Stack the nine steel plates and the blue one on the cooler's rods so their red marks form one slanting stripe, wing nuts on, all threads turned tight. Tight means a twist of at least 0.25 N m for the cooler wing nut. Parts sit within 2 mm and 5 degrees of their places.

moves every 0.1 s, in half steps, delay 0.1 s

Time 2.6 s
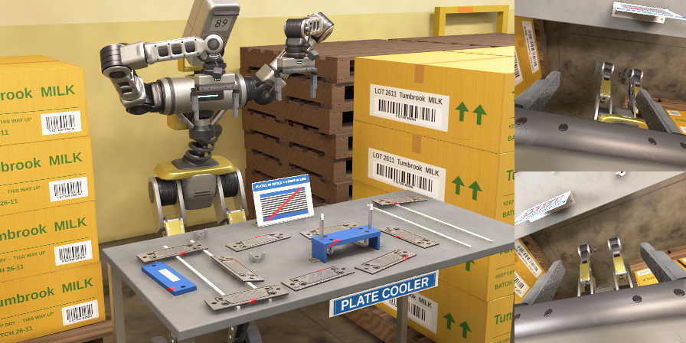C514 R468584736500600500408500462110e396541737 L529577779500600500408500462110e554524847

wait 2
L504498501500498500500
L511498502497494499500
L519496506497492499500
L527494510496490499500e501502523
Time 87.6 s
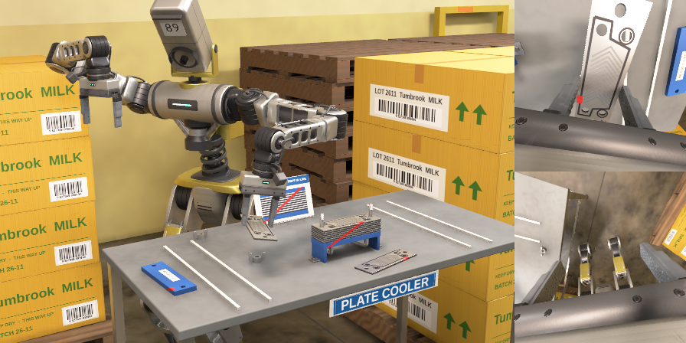C514 R388584718500600500415500552110e346541776 L503634647485599499401485492057e553581708

L598468534499562492500
L598470534499562492500
L600472533497562492500
L600470533497562492500e527472554
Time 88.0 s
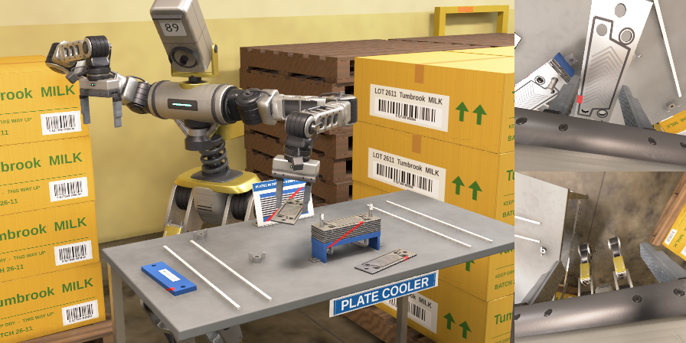C514 R388584718500600500415500552110e346541776 L524627654492600503408491538057e561573720

L600472531497560492500e523476555
L600478531496560493500e521478556
L597488530494558494500e519482555
L583508526494548496500e514486546
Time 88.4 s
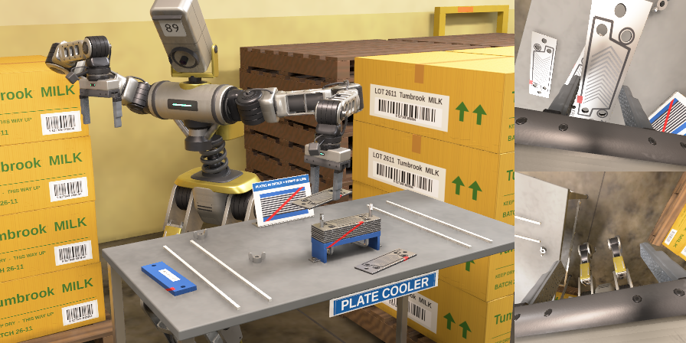C514 R388584718500600500415500552110e346541776 L547622662498600502434497575057e565568732

L564528520497536497500e507486533
L536536511499520498500e503494516
L514536504
L502522499
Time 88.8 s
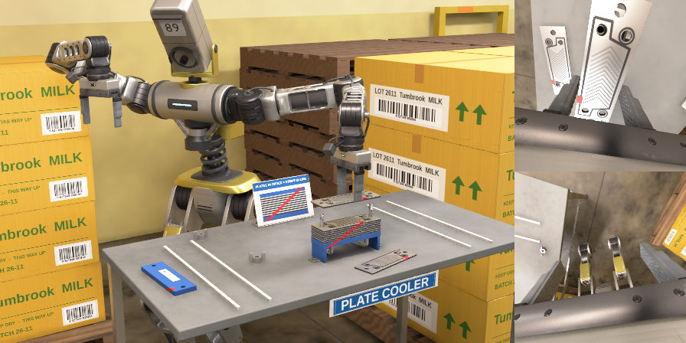C514 R388584718500600500415500552110e346541776 L558628666500600500452500588057e566567737

hold
L498500501
hold
hold
L500504500
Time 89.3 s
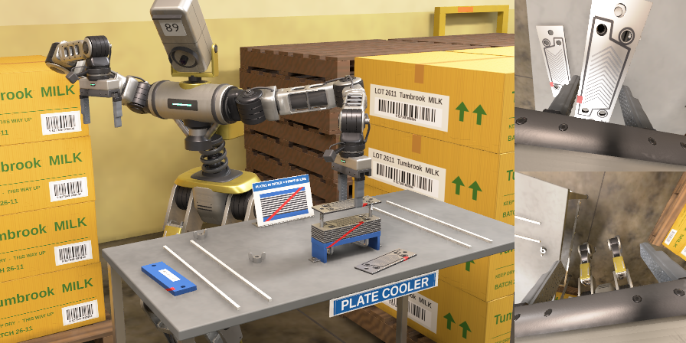C514 R388584718500600500415500552110e346541776 L558630666500600500452500588057e566567737

L500508500
L500512500
L500514500
L500518500
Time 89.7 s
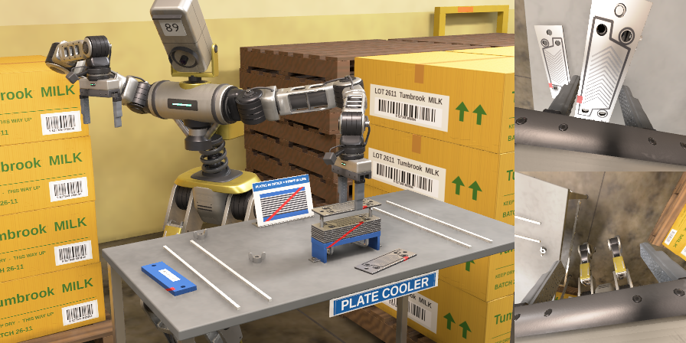C514 R388584718500600500415500552110e346541776 L558632666500600500452500588057e566567736

L500520500
L500520500
L500520500
L500522500
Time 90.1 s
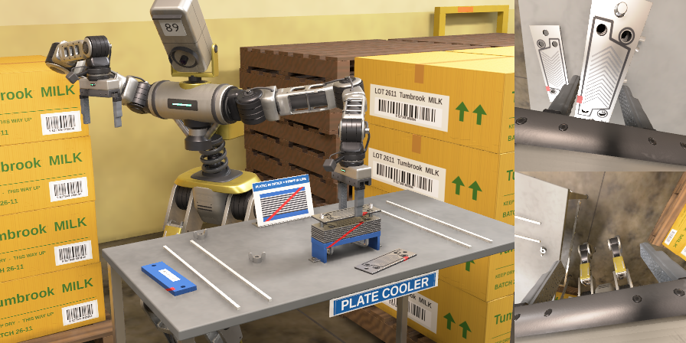C514 R388584718500600500415500552110e346541776 L558637666500600501452500588057e566567736

L500520500
L500514500
L500508500500500500517
L499504498
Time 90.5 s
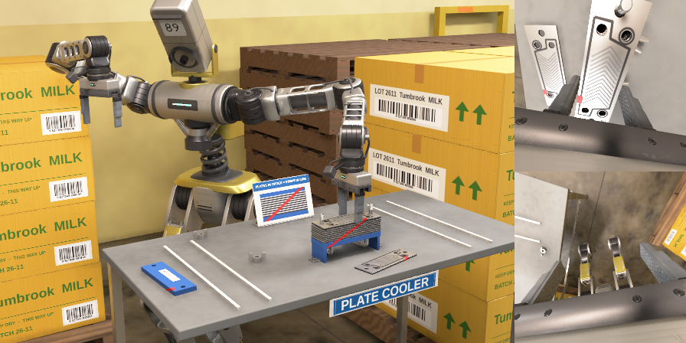C514 R388584718500600500415500552110e346541776 L558640666500600501452500588071e566568735

hold
hold
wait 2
L500474500
L505446496
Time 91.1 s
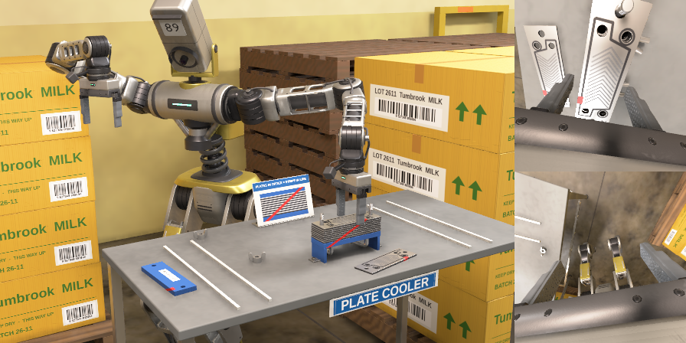C514 R388584718500600500415500552110e346541776 L558640665500600501452499588074e566567735

L519438481498494501500
L538448462500490500500
L552480448500488500500
L559516444500486500500
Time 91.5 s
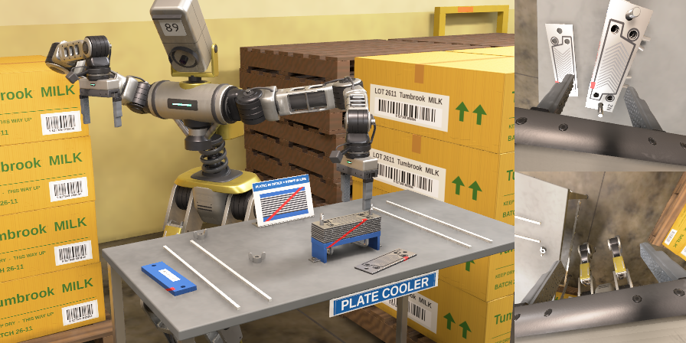C514 R388584718500600500415500552110e346541776 L564628660500600500448500585074e565569730

L560544448500486500500
L558560455499486498500
L552572467499488498500
L542578481499488498500
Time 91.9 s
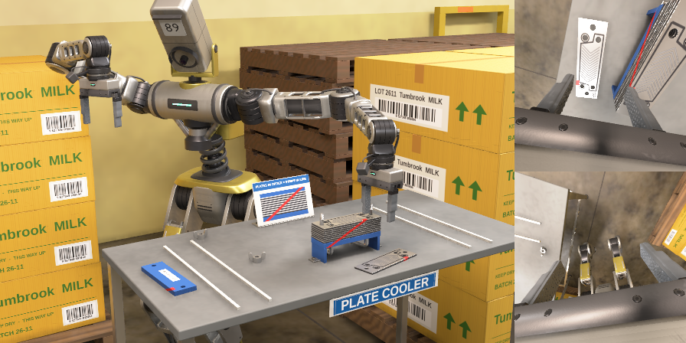C514 R388584718500600500415500552110e346541776 L577638649499600500439499579074e559576717

L527574497499490498500
L514564510499494498500
L506548513499496498500
L501532510
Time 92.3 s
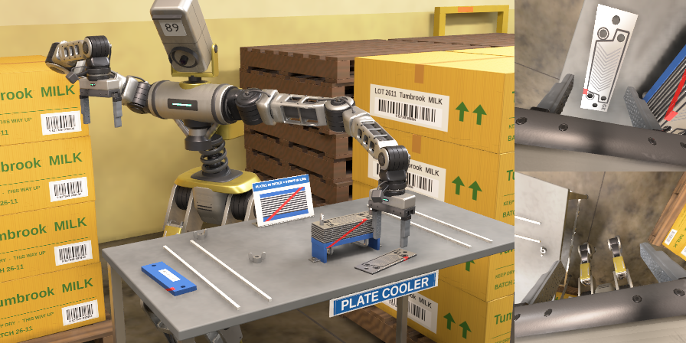C514 R388584718500600500415500552110e346541776 L582653649500600500434499575074e557579714

L498518505
hold
hold
hold
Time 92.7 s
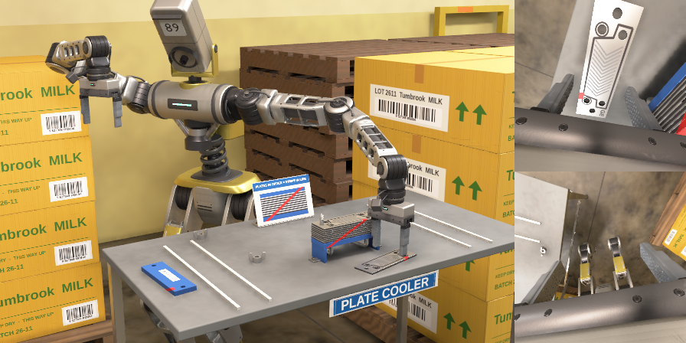C514 R388584718500600500415500552110e346541776 L581656650500600500434500575074e558579714

L500516500
L500530500
L498530501
L500522500
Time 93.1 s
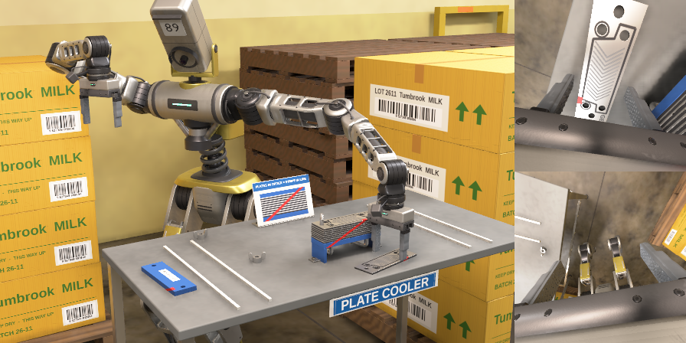C514 R388584718500600500415500552110e346541776 L581661650500600500434500575074e557580713

L500514500
L500508500
L500504500
hold
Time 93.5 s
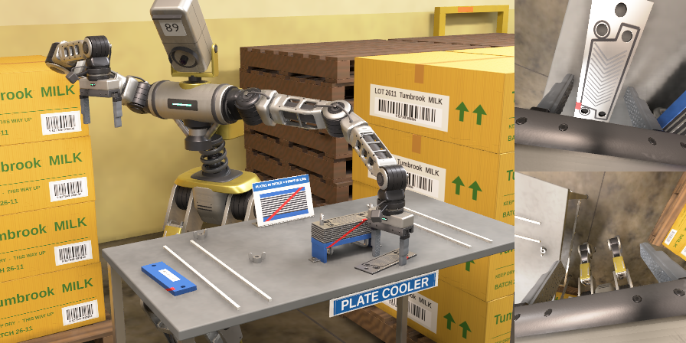C514 R388584718500600500415500552110e346541776 L581663650500600500434500575074e556581712

hold
L500500500500500500465
hold
hold
hold
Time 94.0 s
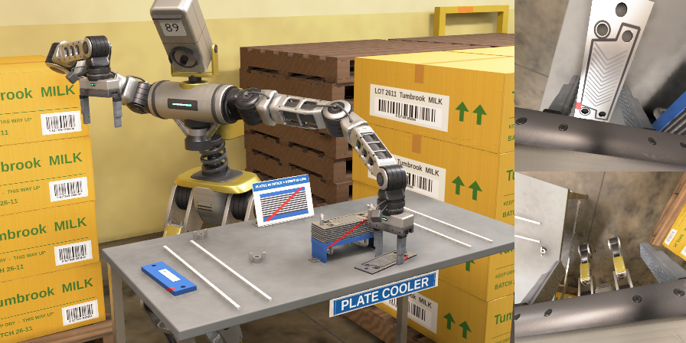C514 R388584718500600500415500552110e346541776 L581663650500600500434500575057e556581712

hold
L500494500
L500484500
L500470500
L500458500
L500456500
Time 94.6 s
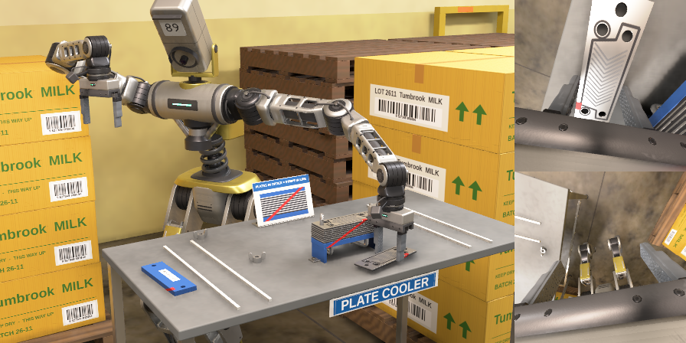C514 R388584718500600500415500552110e346541776 L581659650500600500434500575057e558579714

L500462500
L500478500
L500492500
hold
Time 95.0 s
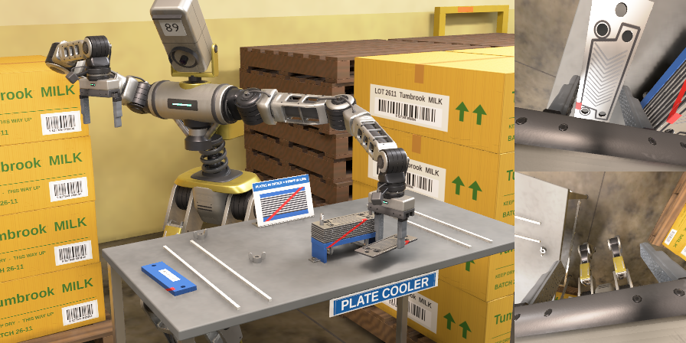C514 R388584718500600500415500552110e346541776 L581652650500600500434500575057e558577716

L500500500
L500496500
L500474500
L498446501
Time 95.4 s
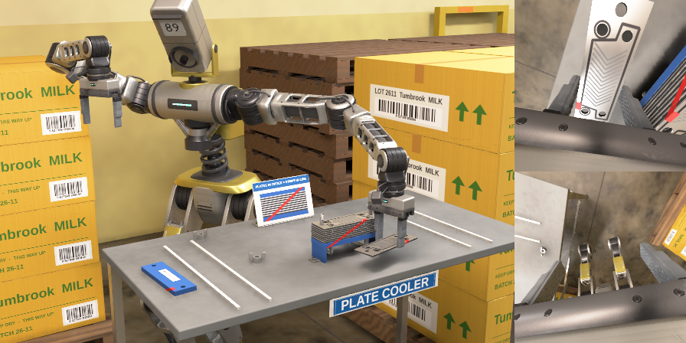C514 R388584718500600500415500552110e346541776 L581650650500600500434500575057e559577716

L493424504500502500500
L485414512500508500500
L469420521500514500500e520482540
L452434533500518500500
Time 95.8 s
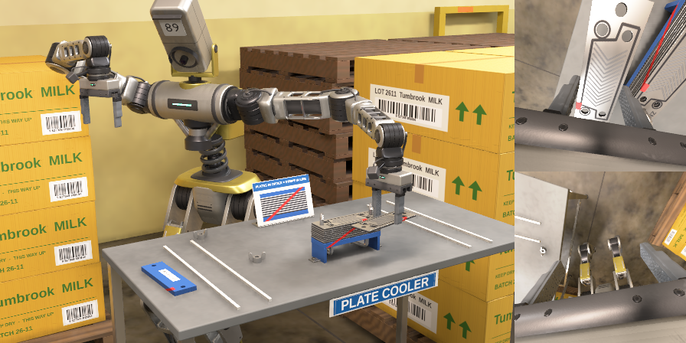C514 R388584718500600500415500552110e346541776 L578632653500600500438500579057e562572723

L438460542501518502500
L430482547501518502500
L433498544501516502500
L443506539501512502500
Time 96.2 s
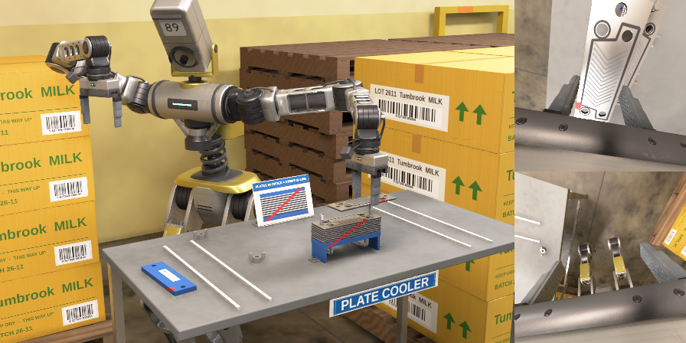C514 R388584718500600500415500552110e346541776 L564627662501600499449501586057e566567734

L462518526
L481524513
L493516504
hold
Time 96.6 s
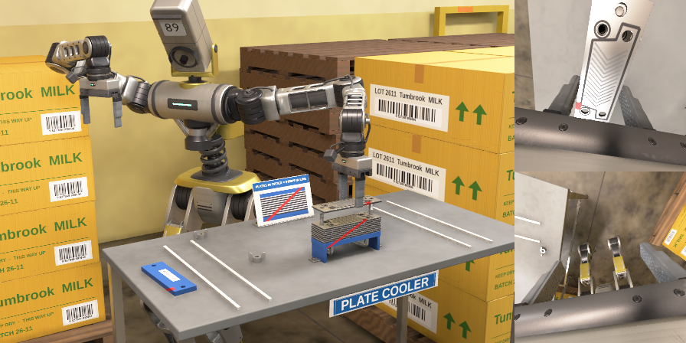C514 R388584718500600500415500552110e346541776 L558630666500600500451500587057e566566737

hold
L500504500
L500508500
L500512500
L500514500
